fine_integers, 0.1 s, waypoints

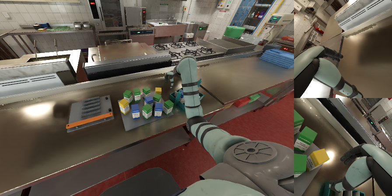R 532 -365 185, 1 -1 -100, 100 -7 1, 52, tips 12 7 104, 17 71 105, 4 72 105. L 420 504 335, 0 0 -100, -77 -64 0, 81, tips 13 10 103, 18 -89 104, 3 -90 105. Base. Head -22 41. Camera 109 -31 568, 65 -28 -71, -37 -93 3
53234,-36463,18536,22944,21304,4,5234,1214,702,10415,1739,7148,10495,359,7242,10517,42015,50388,33519,-28435,13313,11,8060,1271,1031,10332,1782,-8903,10426,342,-8952,10525,0,0,0,-3837,7164

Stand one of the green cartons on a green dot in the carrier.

58166,-22829,18552,26675,16545,50,5248,1225,666,10415,1743,7102,10496,357,7221,10514,41960,50369,33519,-28361,13500,-19,8060,1271,1031,10332,1782,-8903,10426,342,-8952,10525,2,13,1,-3810,7164
